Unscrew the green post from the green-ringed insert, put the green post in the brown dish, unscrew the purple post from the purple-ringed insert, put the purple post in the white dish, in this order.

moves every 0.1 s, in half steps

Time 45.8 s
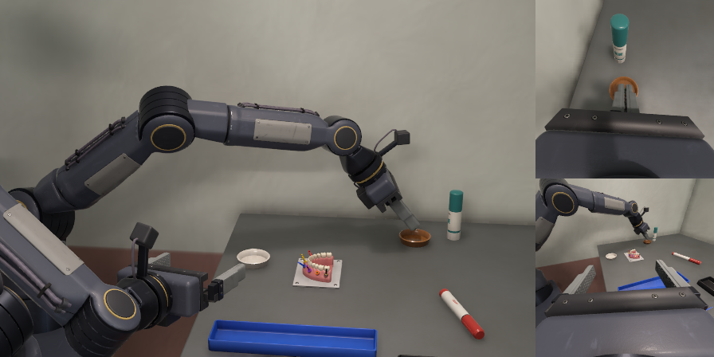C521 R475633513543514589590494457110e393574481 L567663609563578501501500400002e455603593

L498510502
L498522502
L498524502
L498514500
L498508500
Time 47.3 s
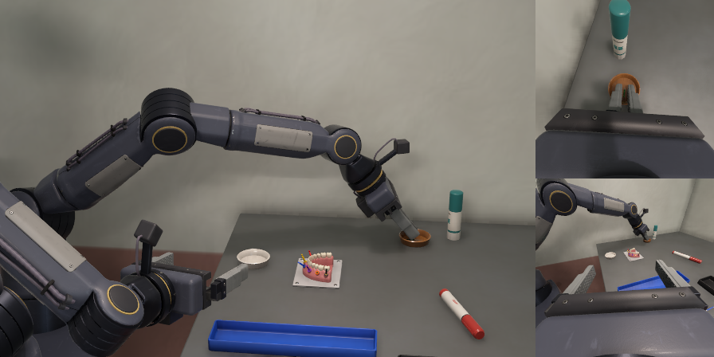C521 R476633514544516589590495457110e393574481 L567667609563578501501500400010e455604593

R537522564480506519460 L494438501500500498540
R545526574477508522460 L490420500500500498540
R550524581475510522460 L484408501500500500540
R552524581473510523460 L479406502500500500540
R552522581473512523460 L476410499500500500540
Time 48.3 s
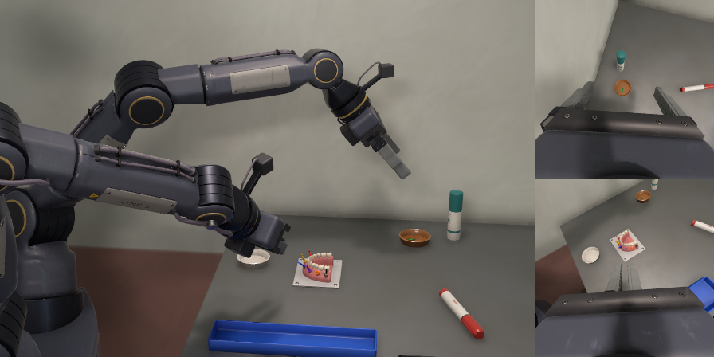C521 R503646556541567562580507440010e415577480 L559632609563577500501500400110e445592594

R549536574474516519500
R543544565474516519500
R533548551479514516500
R522544535481512513500e542508577
R511534518488508508500e522504557
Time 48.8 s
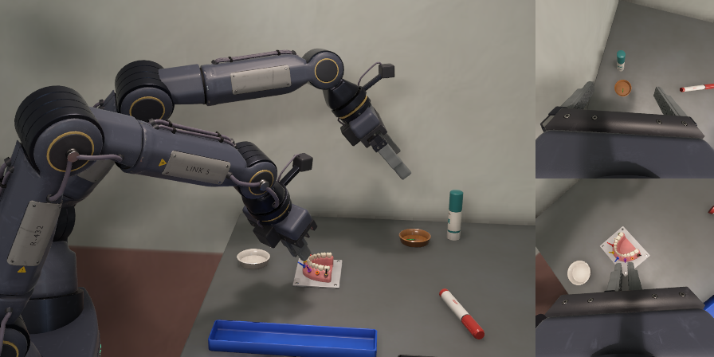C521 R512658569535583543572505430010e432578500 L559632609563577500501500400110e445592594

R504522509493504505500e511502539
R502514502e506502522
Re502502513
R498502500
R498502500
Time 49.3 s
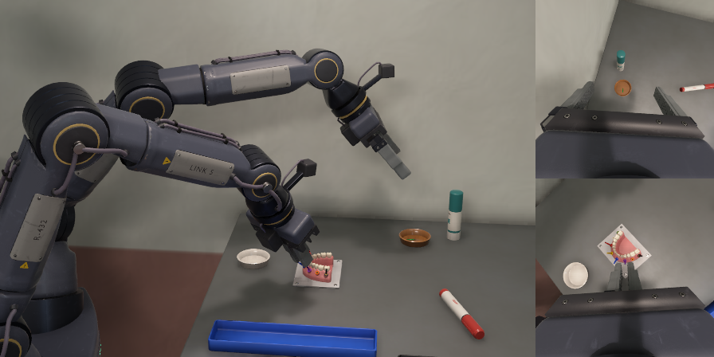C521 R513660570535584541571505430010e433579505 L559632609563577500501500400110e445593594

hold
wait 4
R496496499
hold
hold
hold
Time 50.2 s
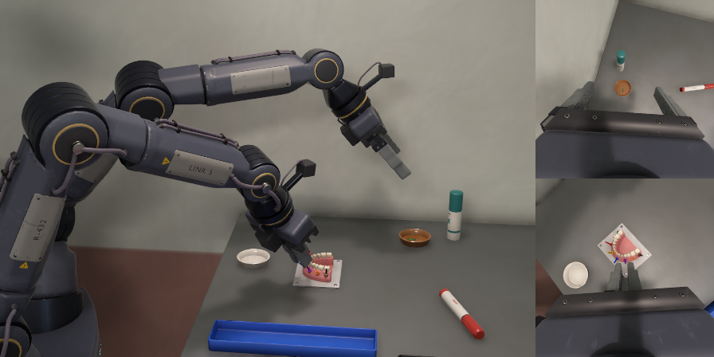C521 R512660570535584541571505430010e433579505 L559632609563577500501500400110e445593594

R503508505504504503500
R507516507509506508500
R506518509509508508500e518508514
R505514507505510505500e508504520
R500508508504508503500e504502521
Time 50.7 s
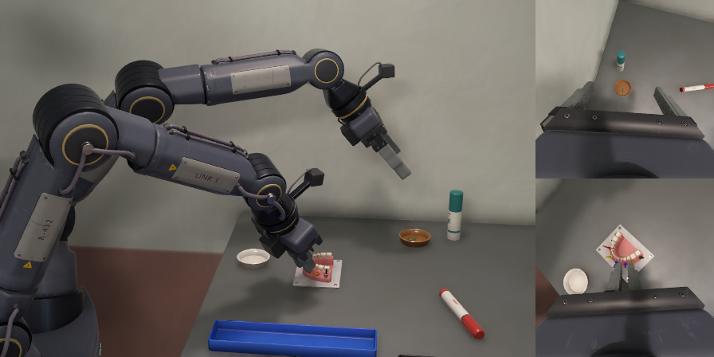C521 R514664572533584543566512426010e436580508 L559632609563577500501500400110e445592594

R502506502502504502500e504502513
hold
R500500500
hold
R498498500500500500490
hold
R498498500
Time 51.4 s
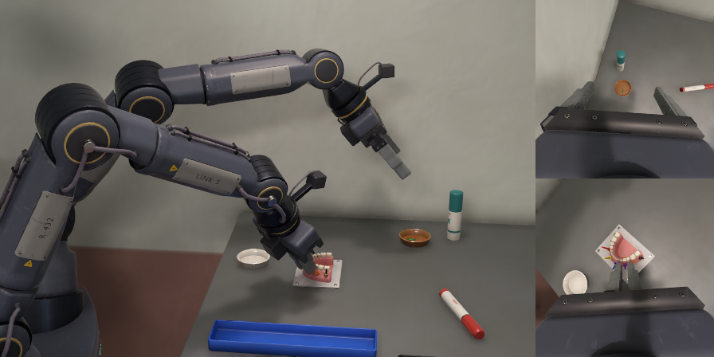C521 R514665572533584543565513425010e436580509 L559632609563577500501500400110e445592594

hold
hold
hold
hold
hold
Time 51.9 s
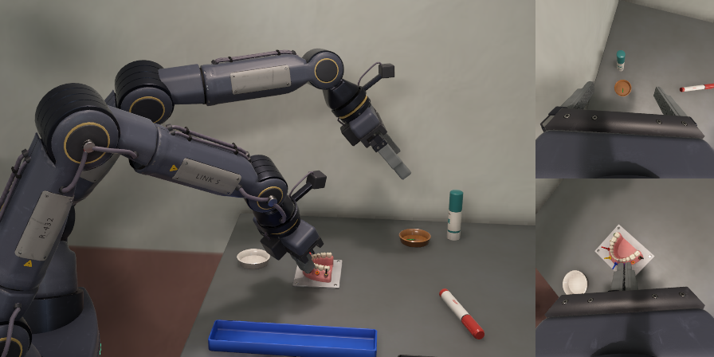C521 R515665572533584543565513425002e436580509 L559632609563577500501500400110e445592594

R498498502489468484500
R498498502476436467500
R498498502466414455500
R498498502462406452500
R498498502462402452500
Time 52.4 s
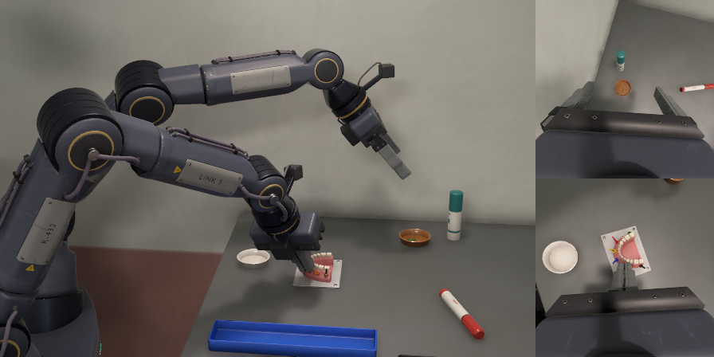C521 R515665572533584543593478470002e438581505 L559632609563577500501500400110e445592594

R498498502462402452500
R498498502463404450500
R498498502463402450500
R496498501463402450500
R496498501462404452500
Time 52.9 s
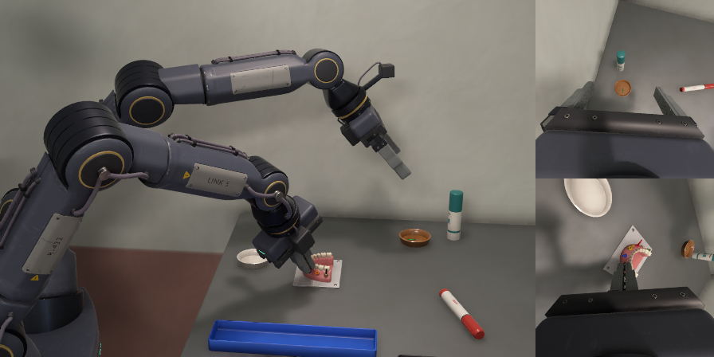C521 R515665572533584543561446558002e441584499 L559632609563577500501500400110e445592594

R496498501460402452500e522520470
R496500501462402452500
R496500501463400450500
R496498501463402450500
R498498502461402450500
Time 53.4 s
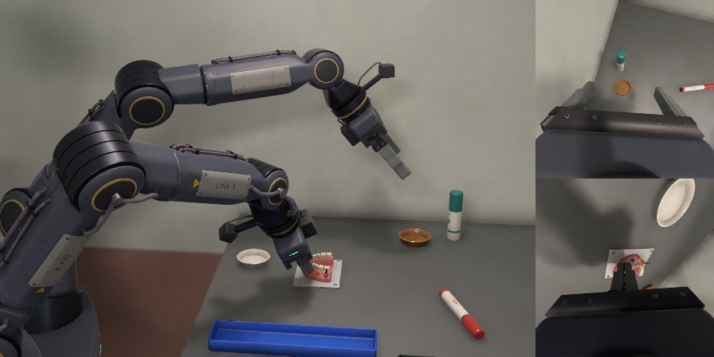C521 R515665572534584543468467589002e446588492 L559632609563577500501500400110e445592594

R498498502460404452500
R498498502461402450500
R498498502461400450500
R498498502462404452500
R498500502461402450500
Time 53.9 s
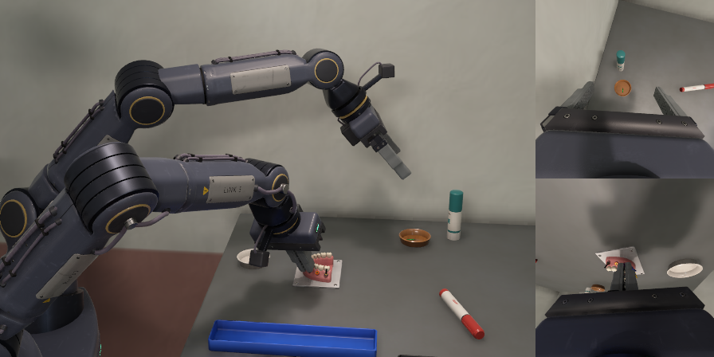C521 R515665572533584543407520532002e450593486 L559632609563577500501500400110e445592594

R498500502463402450500e523530478
R498498502463402450500
R498498502462404452500
R498498502461404450500
R498498502461402450500
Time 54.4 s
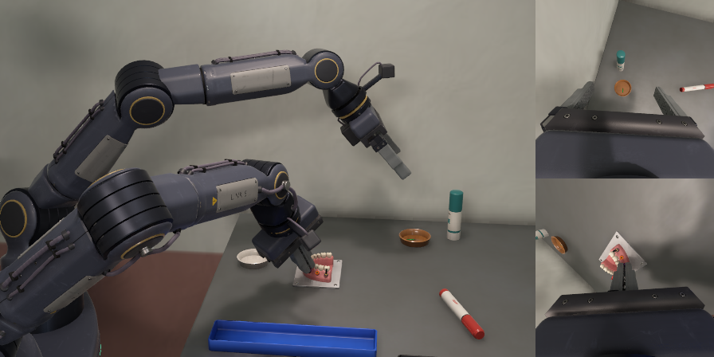C521 R515665572533584543437553443002e455599482 L559632609563577500501500400110e445592594

R498498502463402450500e522534482
R498500502463402450500
R498500502463402450500
R498500502463402450500
R498500502462404452500
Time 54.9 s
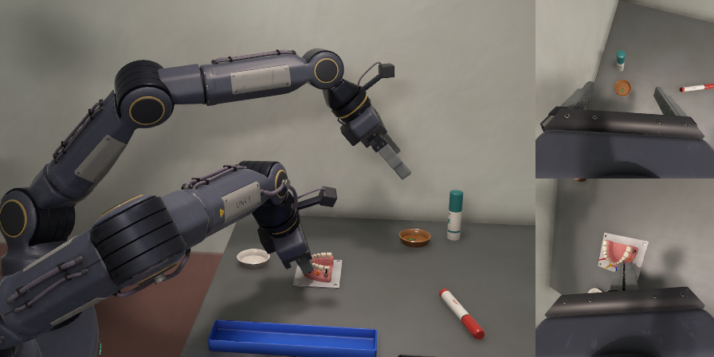C521 R515665572533584543530534411002e459607478 L559632609563577500501500400110e445592594

R498500502464410454500
R498500502469422459510e516528493
R498500502482452476507
R498500502494480491500
hold
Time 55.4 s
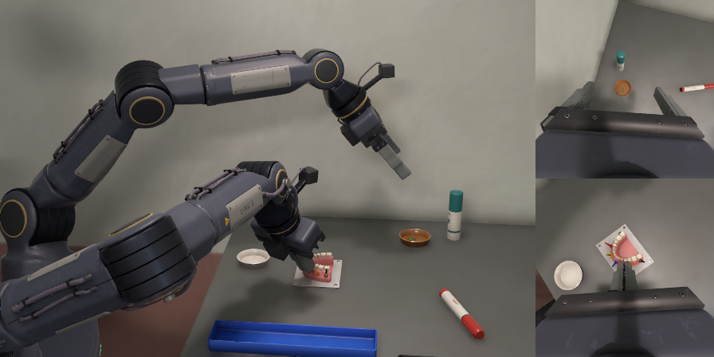C521 R515665572533584543578502437004e461611476 L559632609563577500501500400110e445592594

hold
R498498500
hold
hold
R498498500516542521500
R498498500533584543500
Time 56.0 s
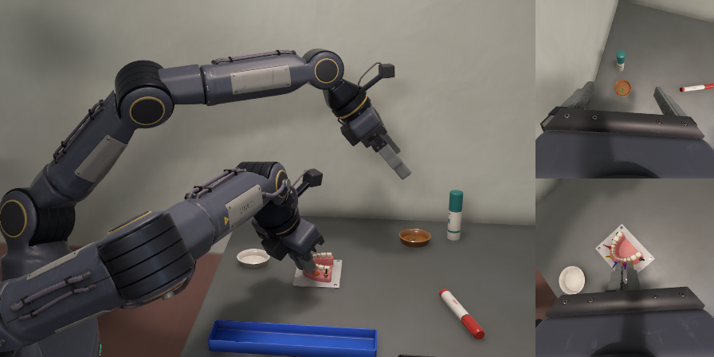C521 R514665572533584543564514424008e461610476 L559632609563577500501500400110e445592594

R498498500541604553500
R498498500543606553500
R498500500541604553500e490478512
R498500500541604555500
R498498502542606555500
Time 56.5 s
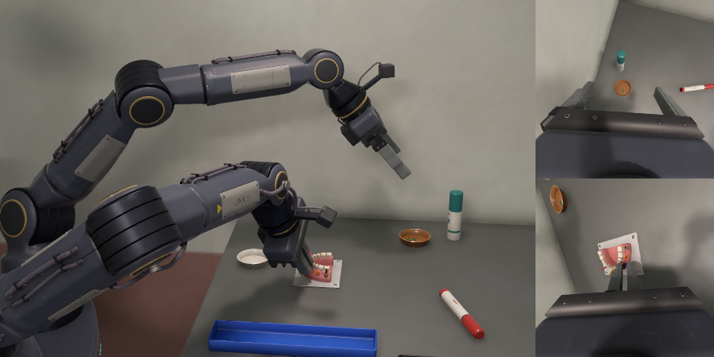C521 R514665572533584543466553423008e457603479 L559632609563577500501500400110e445592594

R498498500543606553500
R498498500541604553500
R498498500542606555500
R498498502541602553500
R498498500541602553500e486482518
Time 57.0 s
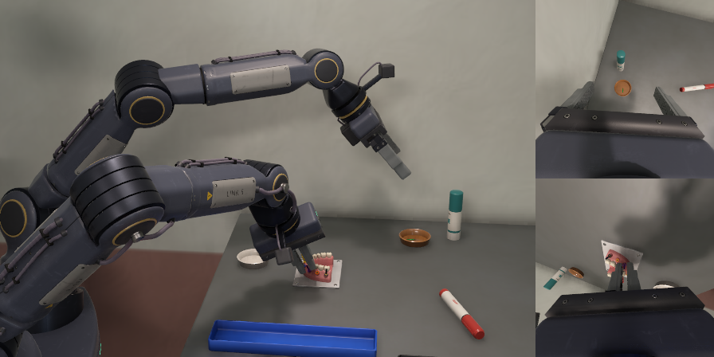C521 R514665572533584543406533507008e452595484 L559632609563577500501500400110e445592594

R498498500541606555500
R498498500541604553500
R498498502543606553500
R498500500541602553500
R498498500541604553500
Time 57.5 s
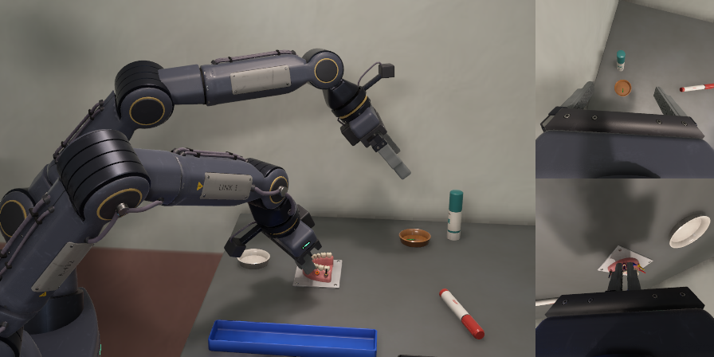C521 R514665572533584543450477584008e447590490 L559632609563577500501500400110e445593594

R498498500542606555500
R498498500542606555500
R498498500541604553500e490486520
R498498500541602553500
R498500500541602553500
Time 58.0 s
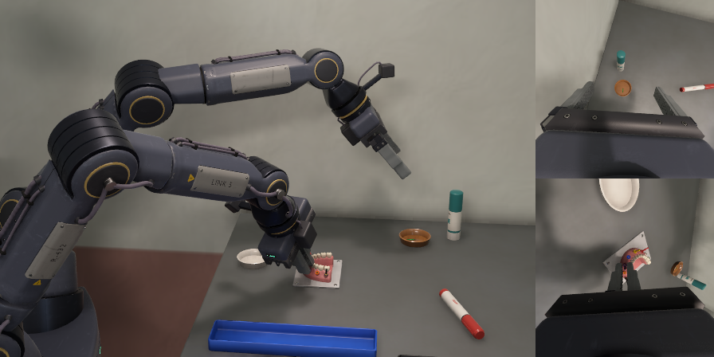C521 R514665572533584543550446567008e443585496 L559632609563577500501500400110e445592594

R498500500543606553500
R498498502541606553500
R498498500541604553500
R498498500541602553500
R498498500541604553500
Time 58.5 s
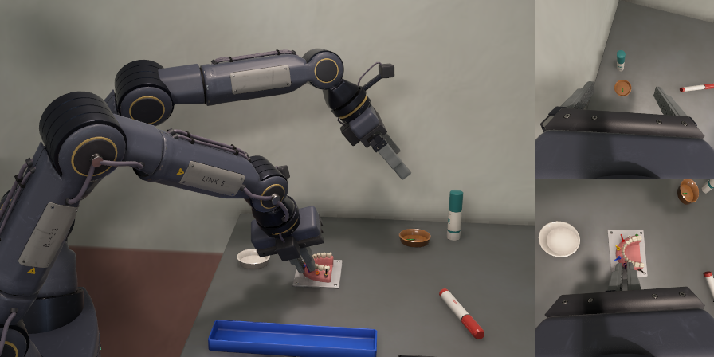C521 R514665572533584543594476475008e439581504 L559632609563577500501500400110e445592594

R498498500541602553500
R498498500533584543500
R498498500525562531492
R498498502515538517500
R498500500507518507500
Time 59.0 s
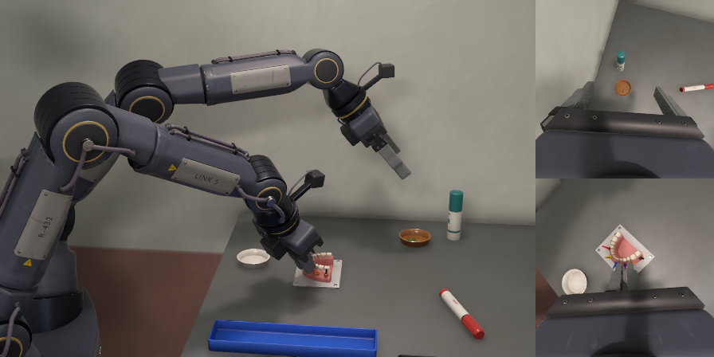C521 R514665572533584543565512425008e436580510 L559632609563577500501500400110e445592594

hold
hold
hold
hold
hold
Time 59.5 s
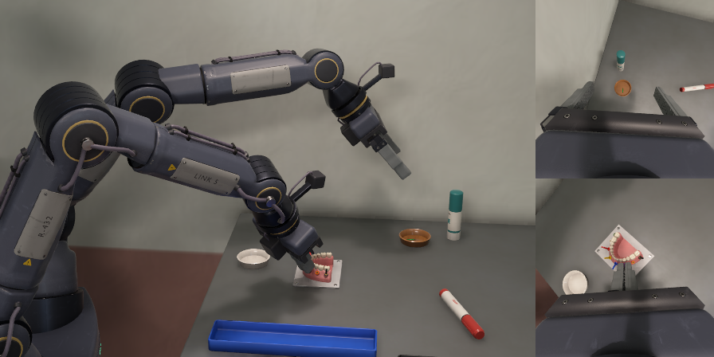C521 R514665572534584543565513425002e435579510 L559632609563577500501500400110e445592594

R498498502487468485500
R498498502475436469500
R498498502465412457500
R498498502464406452500
R498498502463404450500
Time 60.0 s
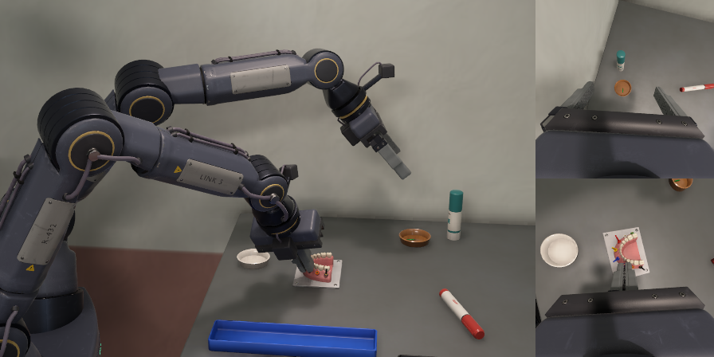C521 R515665572533584543594473479002e438581506 L559632609563577500501500400110e445592594

R498498502463402450500
R498498502462402452500
R498498502462402452500
R496498501461400450500
R496500501463404450500e520518471
